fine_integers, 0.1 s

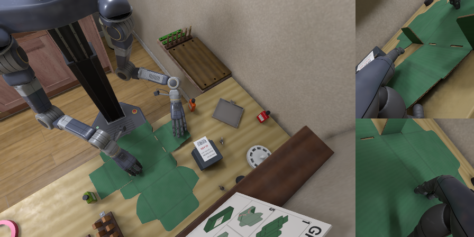R 516 7 13, 3 1 -100, 89 46 4, 96, tips 15 -14 122, 20 101 126, 3 108 123, -12 105 122, -28 103 103. L 428 304 16, 26 -11 -96, -89 35 -28, 96, tips 16 -21 107, 27 -144 97, 5 -154 102, -18 -145 98, -38 -123 85. Base. Camera 755 65 953, -34 27 -90, 49 87 7
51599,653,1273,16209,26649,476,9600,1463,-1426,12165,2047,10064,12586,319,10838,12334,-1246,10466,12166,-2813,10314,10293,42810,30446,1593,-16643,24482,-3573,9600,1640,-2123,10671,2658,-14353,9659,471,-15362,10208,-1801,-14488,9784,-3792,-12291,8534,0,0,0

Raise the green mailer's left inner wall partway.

50930,407,-1290,16233,26898,45,8910,1465,-712,12457,2139,10182,12601,416,10252,12535,-1253,10520,12162,-2813,10337,10322,43591,29411,5390,-15352,25114,-4073,9600,1636,-2086,10609,2670,-14319,9708,464,-15312,10244,-1802,-14424,9834,-3770,-12252,8579,-18,-1,1
